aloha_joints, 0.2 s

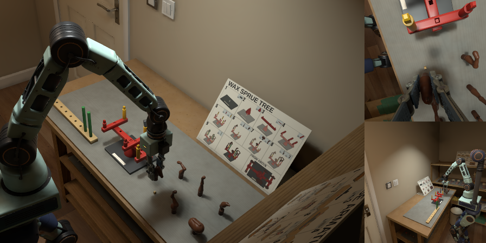R joints 19 24 5 118 -4 38 -111, 436 -109 126, 1 -1 -100, 99 16 1, 23. Torso joints 369. Base. Camera -68 -945 1164, 45 63 -63, 85 -53 8
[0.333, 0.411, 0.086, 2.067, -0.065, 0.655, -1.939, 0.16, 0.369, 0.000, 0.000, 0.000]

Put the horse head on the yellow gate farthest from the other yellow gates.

[0.330, 0.337, 0.099, 2.040, -0.054, 0.761, -1.934, 0.00, 0.369, 0.000, 0.000, 0.000]
